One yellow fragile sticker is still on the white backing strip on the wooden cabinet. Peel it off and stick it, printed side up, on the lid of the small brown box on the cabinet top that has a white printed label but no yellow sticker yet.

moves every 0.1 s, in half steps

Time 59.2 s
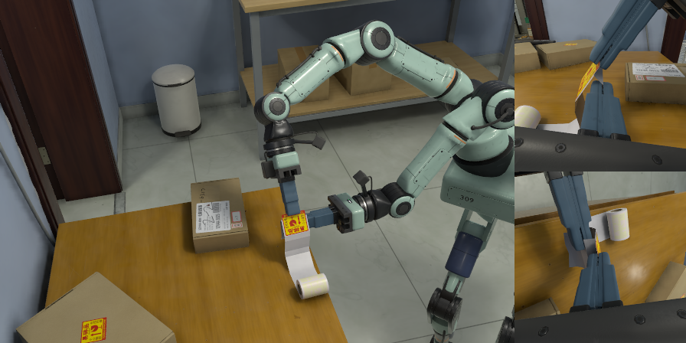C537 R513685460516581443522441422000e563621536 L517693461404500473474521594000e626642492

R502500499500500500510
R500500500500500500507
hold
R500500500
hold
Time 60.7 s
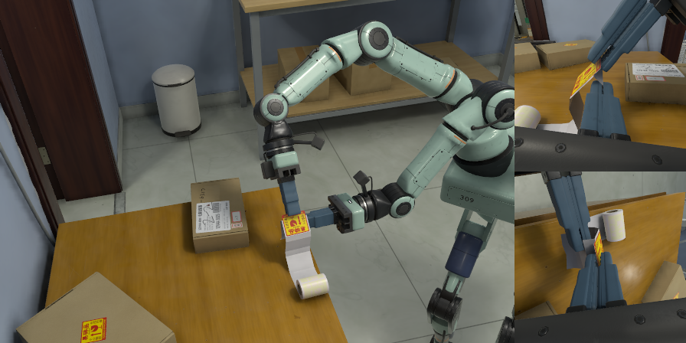C537 R513686460518576437521435427005e563623538 L517693462404500473474521594000e626642492

R500502500467500491500
R500502500473500492500
R500500500481500494500
hold
hold
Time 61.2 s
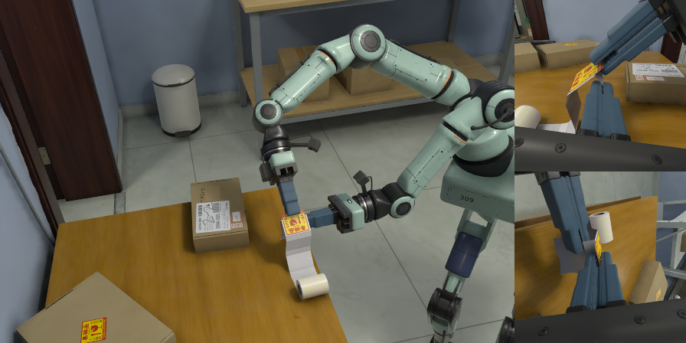C537 R513686460521563426517423439005e560627544 L517693462404500473474521594000e626642492

hold
hold
hold
hold
hold
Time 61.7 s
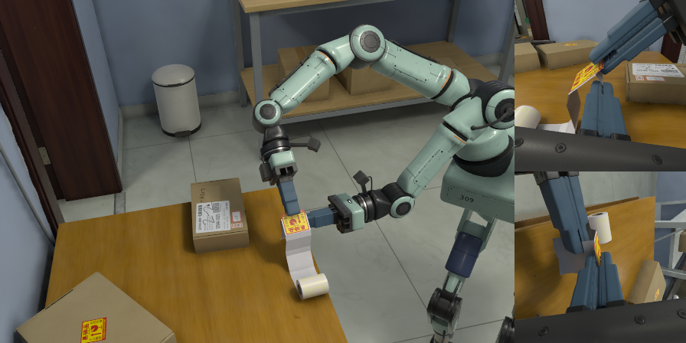C537 R513686460521563425517422439005e560627544 L517693462404500473474521594000e626642492

R500502500496500501500
R498502501493500500500
R499502503
hold
hold
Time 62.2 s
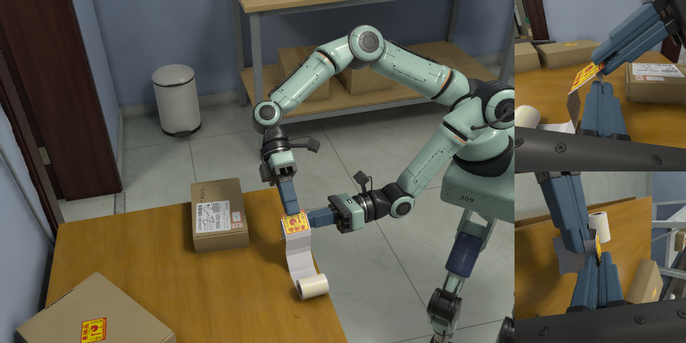C537 R513686460521561423517420442005e560628545 L517693462404500473474521594000e626642492

R500500500499500498500
hold
R500500500499500498495
hold
hold
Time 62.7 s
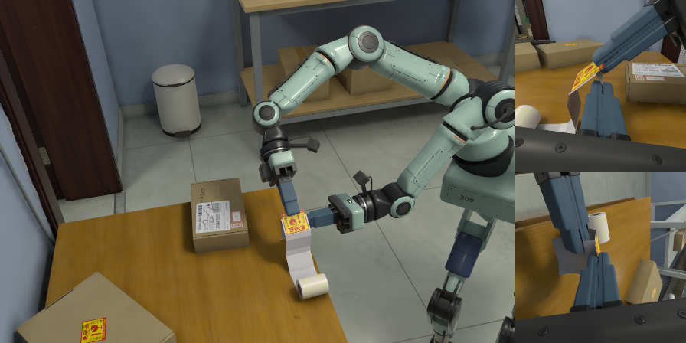C537 R513686460522560423516420442000e560628545 L517693462404500473474521594000e626642492

hold
hold
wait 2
R502500499
R501498497
hold
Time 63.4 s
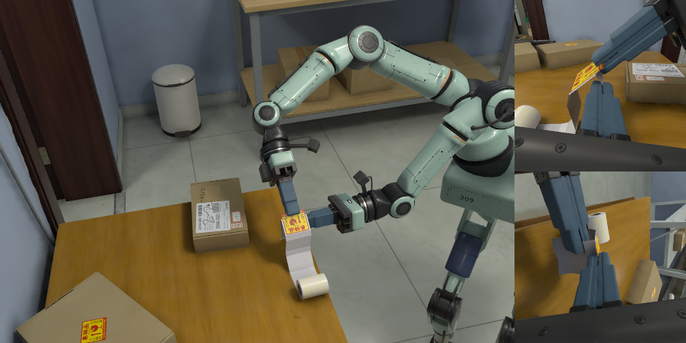C537 R513686460522560423516420442000e560628545 L517693462404500473474521594000e626642492

R501496497
hold
hold
hold
hold
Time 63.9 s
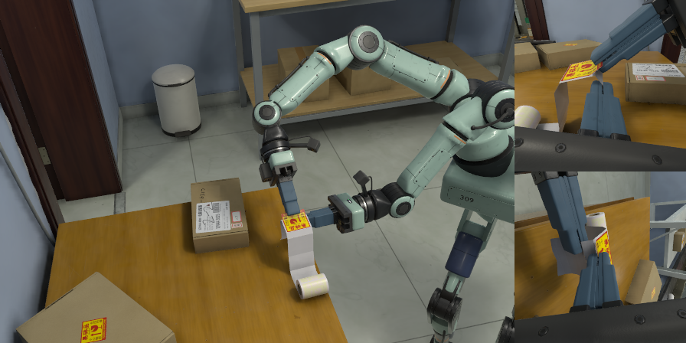C537 R513686459522560423516420442000e560628545 L517693461404500473474521594000e626642492

hold
hold
hold
hold
hold
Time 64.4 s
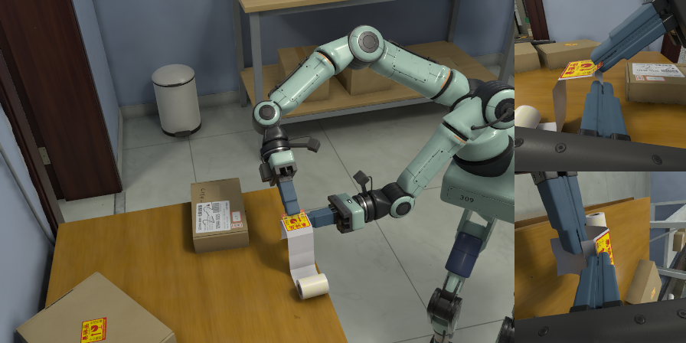C537 R513686459522560423516420442000e560628545 L517693461404500473474521594000e626642492

hold
R500500500503500501500
R502500499509500503500 L500500500501500502500
R501500497518500505500 L500502500504500502500
R501500497529500507500 L500504500507500503500
